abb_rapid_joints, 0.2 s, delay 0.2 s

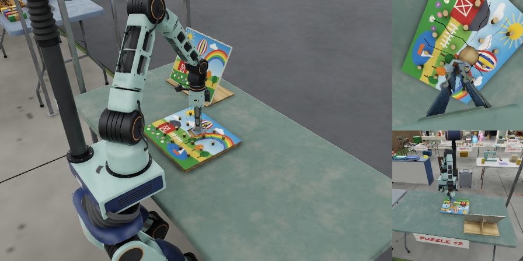R joints -36 35 -15 114 16 33 53, 433 178 83, -1 0 -100, 67 74 -1, 12. Torso joints 329. Base. Camera -312 -888 1019, 46 66 -59, 81 -59 -3
MoveAbsJ [-36.0,35.1,-14.8,114.1,15.6,33.5,52.5], vmax, fine, tool0;
g_MoveTo 11.9;
Set_torso [329.5];
Set_base [0.0,0.0,0.0];

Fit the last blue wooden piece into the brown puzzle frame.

MoveAbsJ [-41.3,39.9,-16.4,107.8,19.1,34.9,65.0], vmax, fine, tool0;
g_MoveTo 0.2;
